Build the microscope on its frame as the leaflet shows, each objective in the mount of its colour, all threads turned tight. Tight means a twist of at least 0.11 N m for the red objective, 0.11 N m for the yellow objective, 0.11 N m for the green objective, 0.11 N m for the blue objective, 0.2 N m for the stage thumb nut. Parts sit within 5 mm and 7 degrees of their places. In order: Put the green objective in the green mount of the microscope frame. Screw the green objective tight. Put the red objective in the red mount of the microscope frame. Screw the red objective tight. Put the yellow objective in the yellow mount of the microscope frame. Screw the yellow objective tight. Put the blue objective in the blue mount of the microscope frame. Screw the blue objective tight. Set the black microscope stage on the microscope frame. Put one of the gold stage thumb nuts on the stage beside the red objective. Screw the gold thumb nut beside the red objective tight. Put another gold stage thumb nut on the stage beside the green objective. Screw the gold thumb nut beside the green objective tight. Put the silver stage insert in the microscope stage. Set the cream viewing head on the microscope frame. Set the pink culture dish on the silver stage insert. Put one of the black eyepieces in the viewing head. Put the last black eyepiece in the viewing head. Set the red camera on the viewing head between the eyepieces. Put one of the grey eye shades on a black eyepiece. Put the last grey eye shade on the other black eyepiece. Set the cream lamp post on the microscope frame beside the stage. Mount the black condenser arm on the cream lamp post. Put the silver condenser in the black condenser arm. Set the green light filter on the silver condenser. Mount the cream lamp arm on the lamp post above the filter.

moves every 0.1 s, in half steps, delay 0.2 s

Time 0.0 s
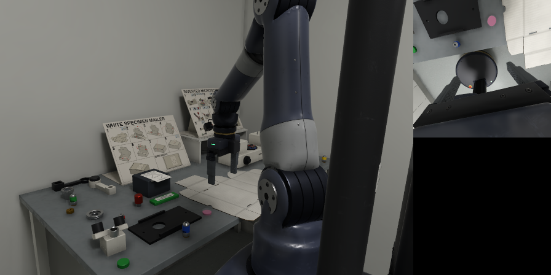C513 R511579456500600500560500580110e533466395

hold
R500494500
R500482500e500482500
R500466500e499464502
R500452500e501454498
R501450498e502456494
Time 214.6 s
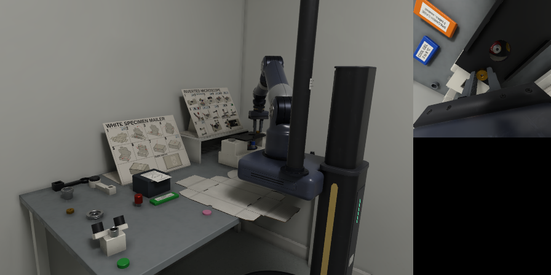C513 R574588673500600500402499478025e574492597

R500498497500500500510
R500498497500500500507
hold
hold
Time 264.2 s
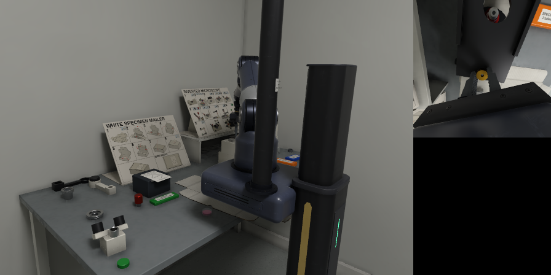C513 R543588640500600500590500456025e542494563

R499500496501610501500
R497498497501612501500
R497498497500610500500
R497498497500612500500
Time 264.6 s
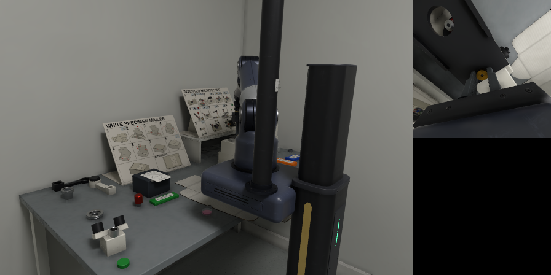C513 R543588640500600500528500404025e542494563

R497498497500612500500
R499498499500612500500
R499498499501612501500
R499498499503612500500
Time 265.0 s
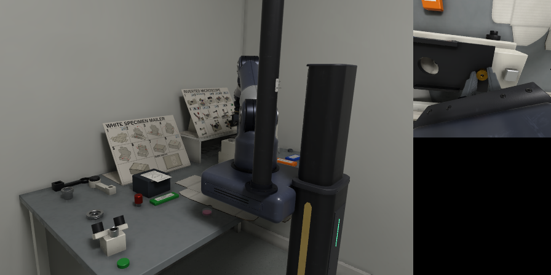C513 R543588640500600500448500415025e542494563

R499498499501604499500
R499498499500564500500
hold
hold
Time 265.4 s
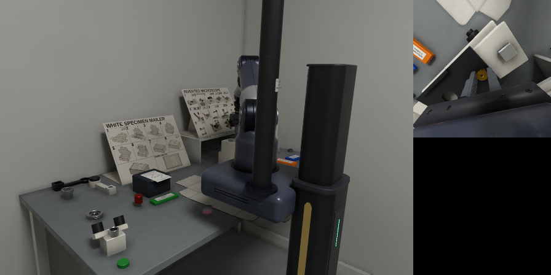C513 R543588640500600500403500475025e542494563

hold
R499498499500500500510
R499498499500500500507
hold
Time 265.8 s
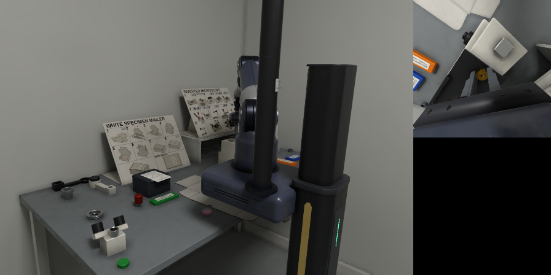C513 R543588640500600500402500479028e542494563

hold
R500498497500476500500
R500498497500432500500
R500498497500400500500
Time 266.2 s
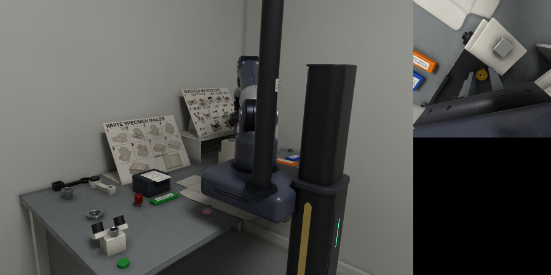C513 R542588640500600500404500472032e542494563

R501498499500392500500
R501498499500390500500
R500500497500390500500
R500498497500388500500
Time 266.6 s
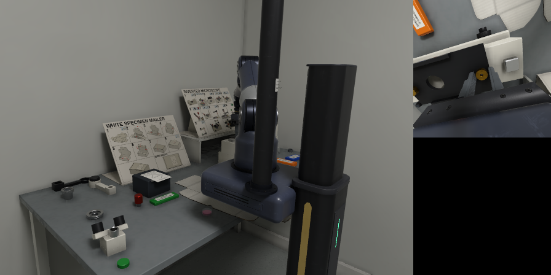C513 R542588640500600500451500413032e542494563

R500498497500390500500
R500498497499390501500
R500498497499390501500
R500498500500388500500
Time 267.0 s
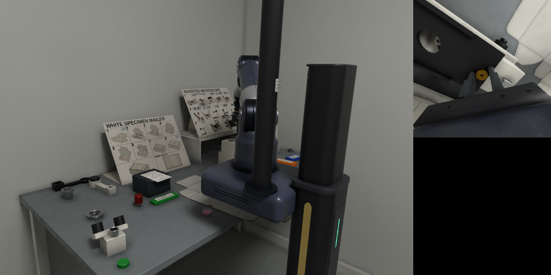C513 R542588640500600500531500405032e542494563

R500498500500390500500
R500498497500388500500
R500498497500388500500
R500498497500390500500
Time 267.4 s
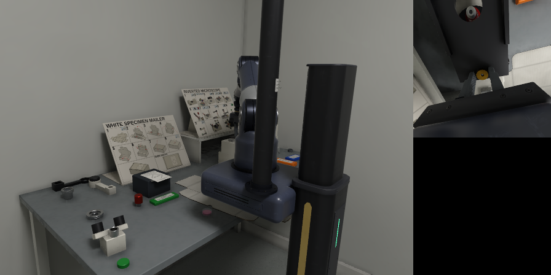C513 R542588640500600500591500460032e542494563

R500500497500390500500
R500498497500390500500
R500498500500390500500
R500498500500390500500
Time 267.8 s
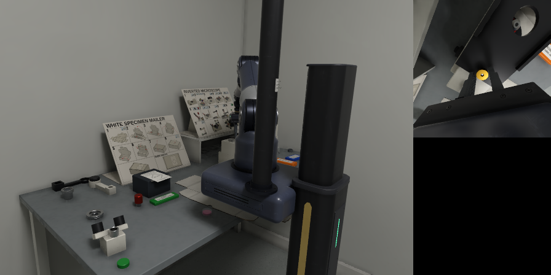C513 R542588640500600500591500540032e542494563

R500498497500388500500
R500498497500388500500
R500498497500388500500
R500498497500388500500
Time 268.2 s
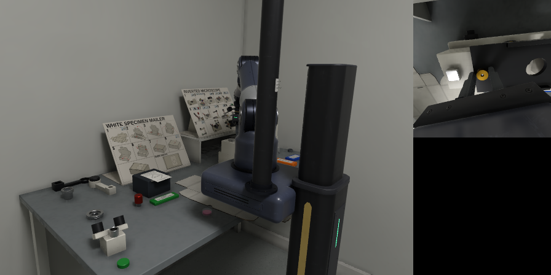C513 R542588640500600500533500595032e542494563

R500498500500390500500
R500498500500388500500
R500498497500388500500
R500498497500390500500
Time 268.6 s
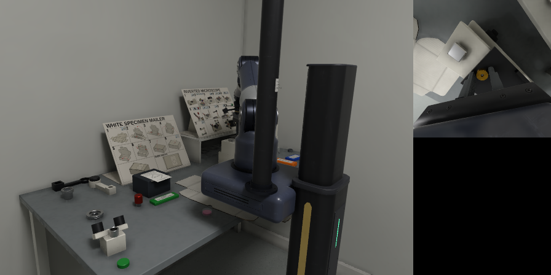C513 R542588640500600500452500588032e542494563

R500498497500390500500
R499498499500414500500
R499498499500458500500
hold
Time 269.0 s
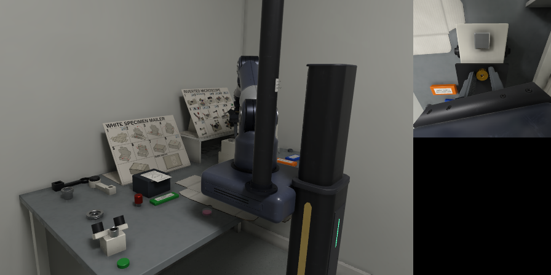C513 R542588640500600500405500531032e542494563

hold
R501498499501500501468
hold
hold
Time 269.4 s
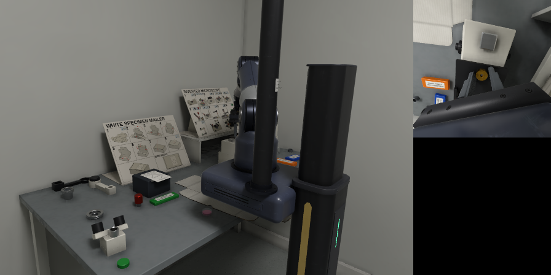C513 R542588640500600500403500525026e542494563

hold
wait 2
R499498499501546499500
R499498499501592499500
R500498497500608500500
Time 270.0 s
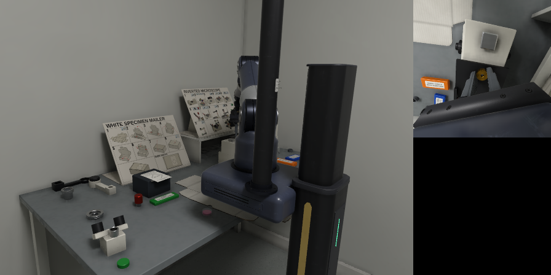C513 R543588640500600500408500538024e542494563

R500498497500610500500
R500498497500610500500
R500498497500612500500
R500498497500612500500
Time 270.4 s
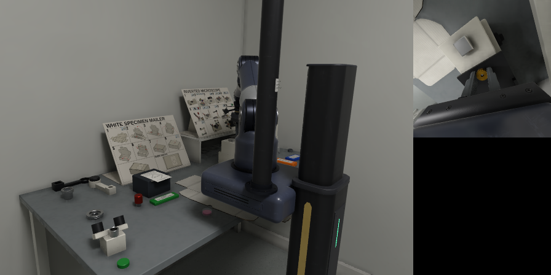C513 R542588640500600500465500594024e542494563

R500498497500610500500
R500498497500610500500
R500498497501610499500
R500498497501610499500
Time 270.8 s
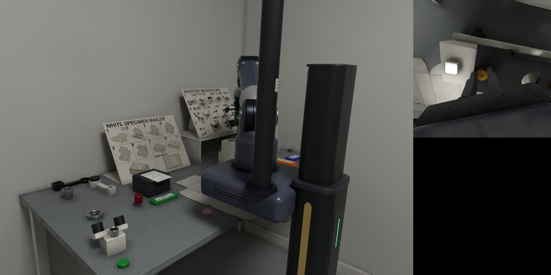C513 R542588640500600500545500589024e542494563

R500498497501610501500
R500498497501610501500
R500498497500612500500
R500498497500612500500
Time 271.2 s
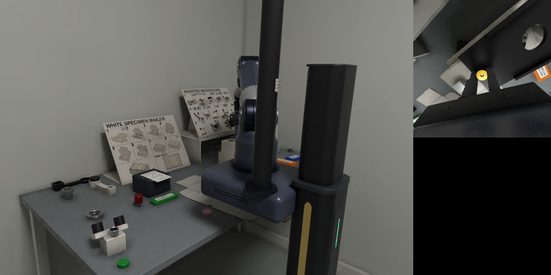C513 R543588640500600500596500528023e542494563

R500498497500612500500
R500498497500610500500
R500498497501610499500
R500498497501610499500
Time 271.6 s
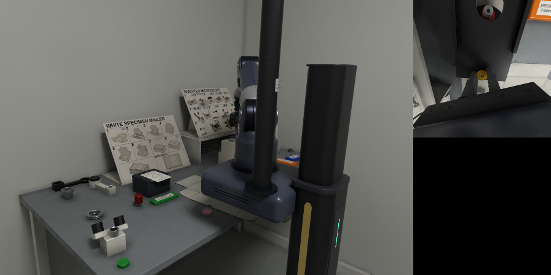C513 R543588640500600499586500448023e542494563

R500498497500610500500
R500498497500610500500
R500498497501610499500
R500498497501612499500
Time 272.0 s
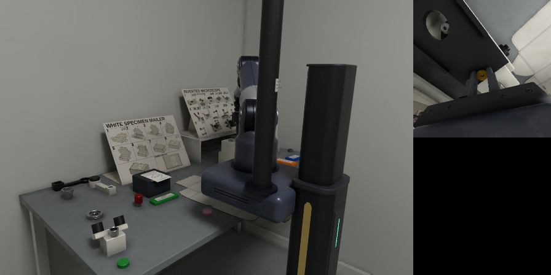C513 R543589640500600500521500402023e542494563

R500498497500612500500
R500498497501616501500
R500498497501612501500
R500498497500590500500
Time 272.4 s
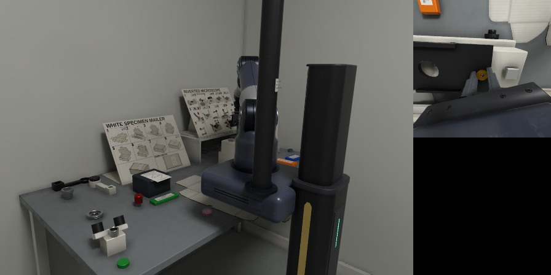C513 R543589640500600500443500418025e542494563

R499498499500564500500
R499498499501540499500
R500498497500524500500
hold
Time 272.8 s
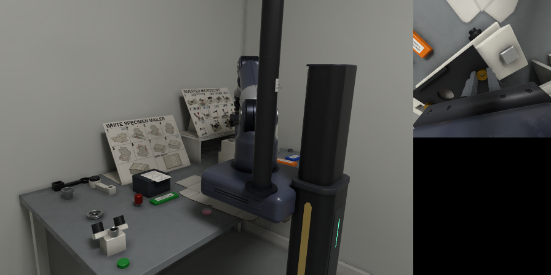C513 R543589640500600500410500456023e542494563

R500498497500506500500
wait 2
R500498497500504500510
R500498497500504500509
hold
